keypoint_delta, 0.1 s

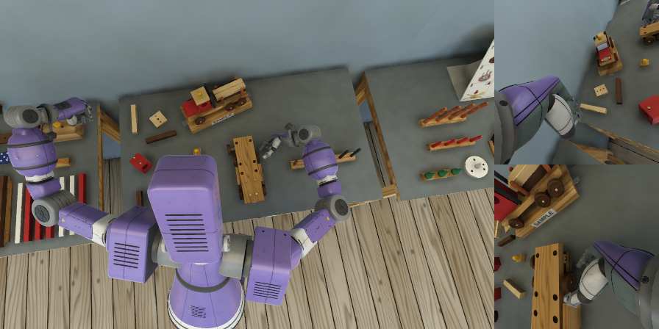R 62 1128 342, -73 40 -55, -14 70 70, 42, tips 15 8 124, 15 85 126, 6 43 72, -10 41 63. L -583 944 411, 0 100 0, -61 0 -79, 0, tips 21 -44 80, 17 -48 125, 6 -44 75, -10 -40 66. Base. Camera 1181, 0 97 25, 100 0 0

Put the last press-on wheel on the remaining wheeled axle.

R507466510511505491505507501t500500500i500500500m500500502r500500502 L500500500t500500500i500500500m500500500r500500500 B500500500
